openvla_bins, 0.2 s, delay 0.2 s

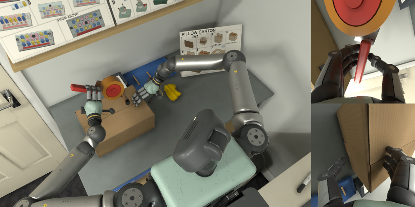R -67 -12 1368, -50 69 53, -70 4 -71, 95, tips 0 -52 146, 23 60 146, 0 61 146, -23 60 146. L -301 -59 1127, -25 -79 56, -42 61 67, 18, tips 0 19 144, 23 -14 145, 0 -16 145, -23 -18 146. Camera 1258, 1 -56 -83

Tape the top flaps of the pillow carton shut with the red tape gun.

128 128 128 128 128 128 186 128 128 128 128 128 128 128 128 128 128 128 128 138 130 121 125 113 133 5 128 128 128 128 128 128 128 128 128 128 128 128
